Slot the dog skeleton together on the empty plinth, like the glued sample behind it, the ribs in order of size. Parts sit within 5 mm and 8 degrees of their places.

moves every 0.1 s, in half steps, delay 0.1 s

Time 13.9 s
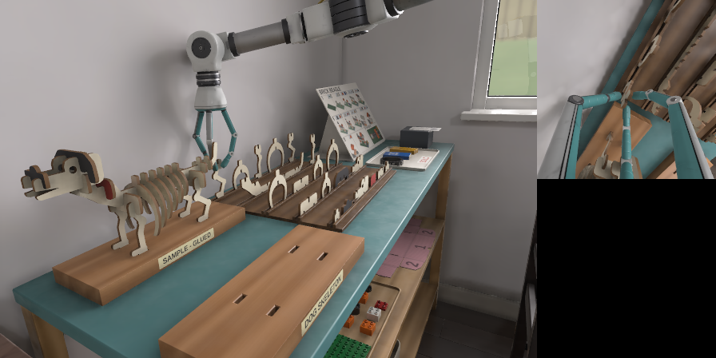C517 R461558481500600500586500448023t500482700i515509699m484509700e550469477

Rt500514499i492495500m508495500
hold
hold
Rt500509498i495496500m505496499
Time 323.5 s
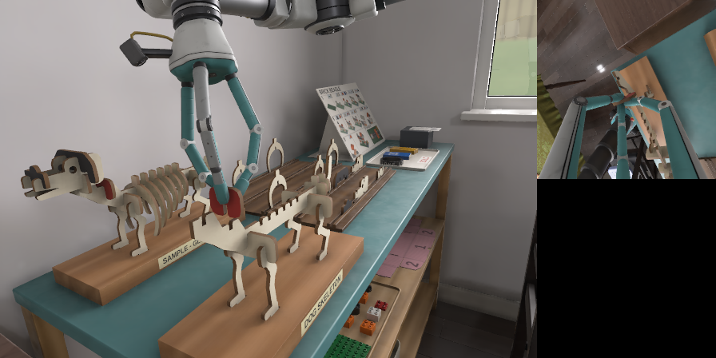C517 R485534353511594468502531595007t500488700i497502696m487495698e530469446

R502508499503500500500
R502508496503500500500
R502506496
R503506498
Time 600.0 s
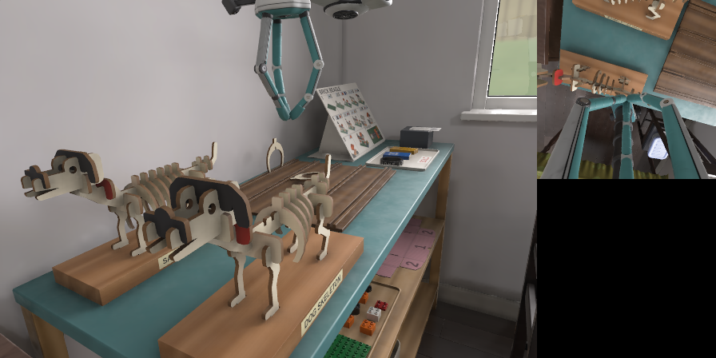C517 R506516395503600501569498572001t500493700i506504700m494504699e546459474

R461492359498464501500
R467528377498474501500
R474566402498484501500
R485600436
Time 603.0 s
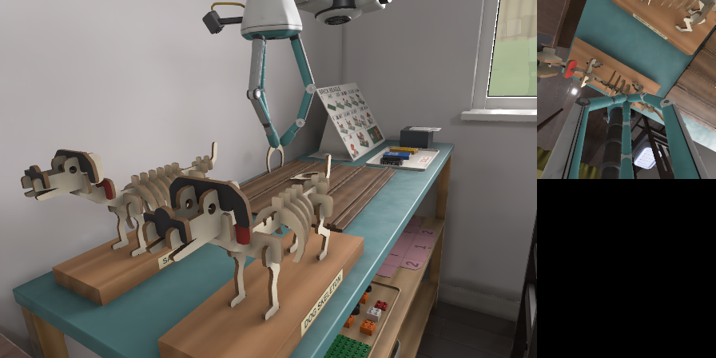C517 R502525386502600501553498585007t500490701i508505700m491505700e539463464

Rt500428500i564537500m436537500
Rt500441493i552530493m448531493
Rt500469493
hold
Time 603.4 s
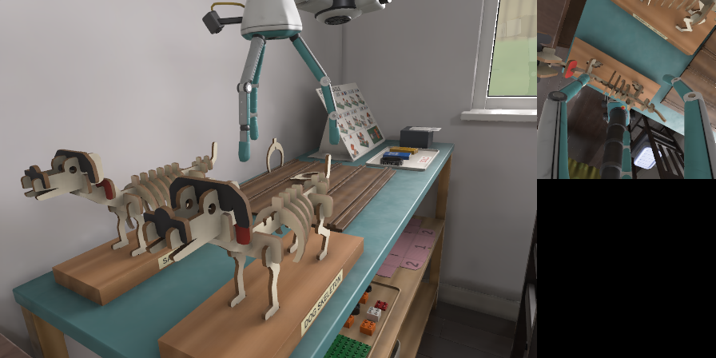C517 R502525386502600501553498585168t500408701i578545702m422545702e539463464

Rm497501499
hold
R506498508500498500500t500505500i495497500m505497500
R512498526t500511500i491494500m510494500
R519498546500496500500t500511500i490494500m510494500
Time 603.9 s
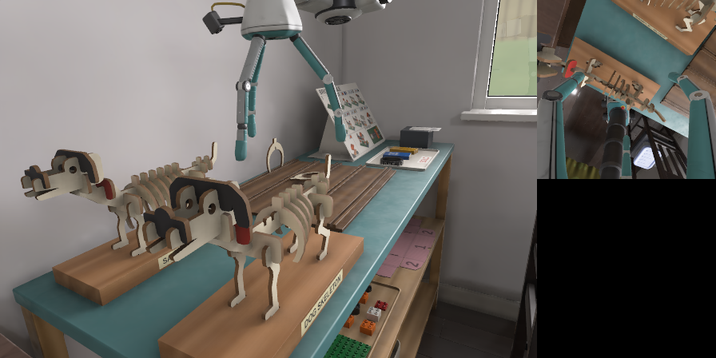C517 R502525386502600501553498585171t500408700i579546700m421546700e539463465

R524498562500494500500t500511500i491495500m510494500
R527500572500494500500t500511500i490495500m510494500
R526500581500494500500t500510500i490495500m510494500
R526502588500494500500t500510500i491494500m510494500
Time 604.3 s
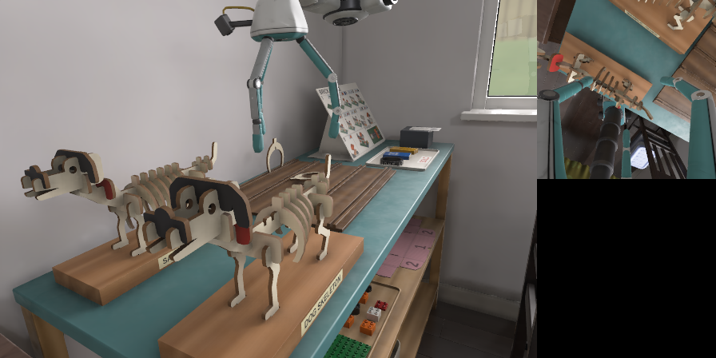C517 R505525396502600500550499586139t500424700i566538700m435537700e544463472

R528502597500492500500t500510500i491494500m510494500
R528504604t500510500i490494500m510494500
R528504609500494500500t500510500i490495500m510494500
R527506615500494500500t500511500i490495500m510494500e597486572
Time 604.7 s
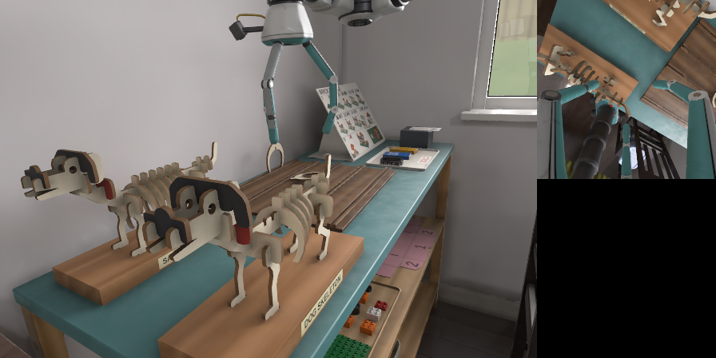C517 R509526412502600500547499588110t500437700i553531700m448530700e555462484

R528508619501494502500t500511500i490494500m510494500
R527510625501492502500t500511500i490494500m510494500
R525514629t500511499i490494495m511494490
R523516633500494500500t500512489i490494484m511494480
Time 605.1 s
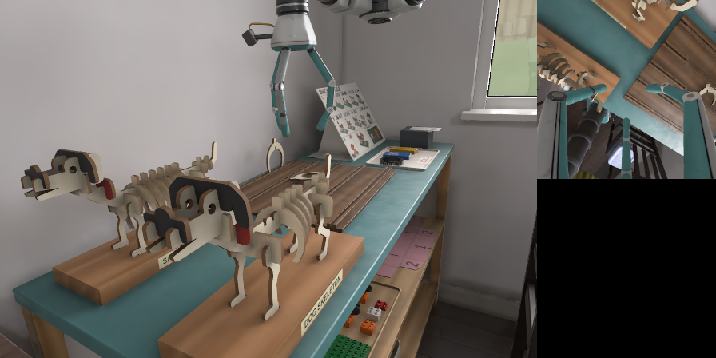C517 R512527432501600500544500590080t500452700i540523700m461522699e570460495

R521520634500494500500t500512478i490494474m510495470
R520522636500494500500t500512471i490494475m508495479
R517524635503494500500t500511480i497499487m502499489
R516528634503492500500t500504491i498499494m502499498
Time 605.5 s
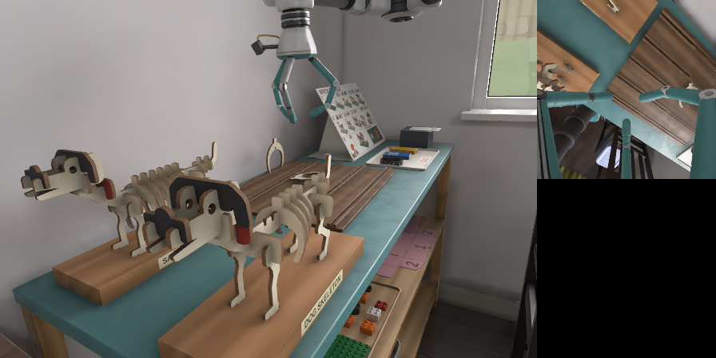C517 R515531453501600499541500591045t500470672i525514670m476514668e586459502

R515532632t500503498i498499498
R512534629501494502500t500502498i496497497m506497498
R511538624500494500500t500501500i498499500m501499500
R509540618501494502500
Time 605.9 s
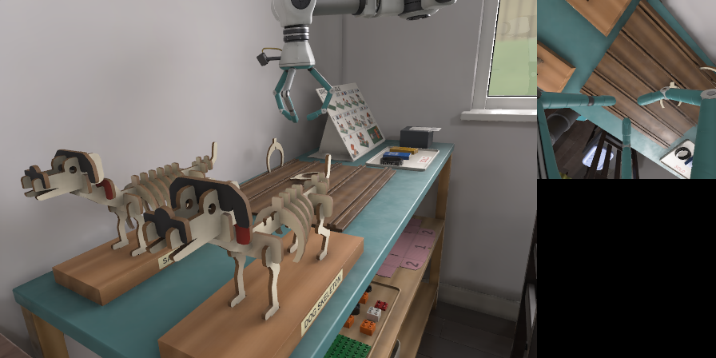C517 R516536475501600500538500593038t500474666i522513667m479512666e598458505

R509544611501494502500m498501501
R507548605501494502500
R506552598501494502500
R505554589501494502500
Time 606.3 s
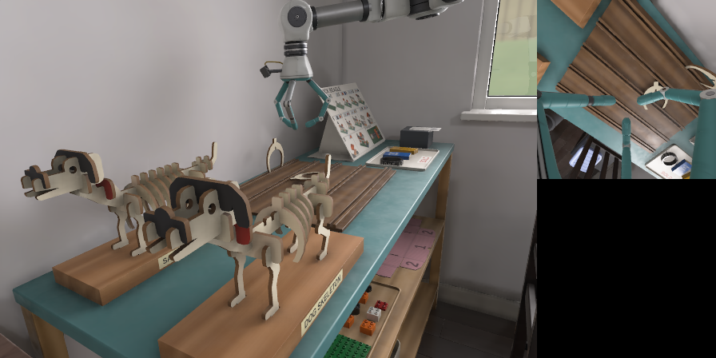C517 R517544493501600500534500594039t500474668i522513668m477513667e603458506

R504556582501494502500
R504558572
R503558563
R503560553
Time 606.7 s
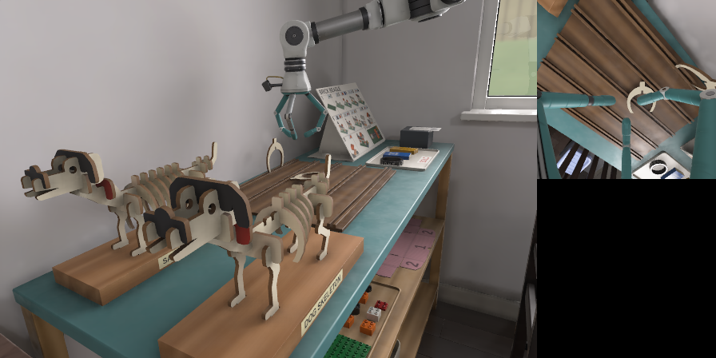C517 R517553506500600500532500595039t500474668i522513668m477513667e604459507

R502560546
R503560538
R502560529e476514495
R503558520e474516495
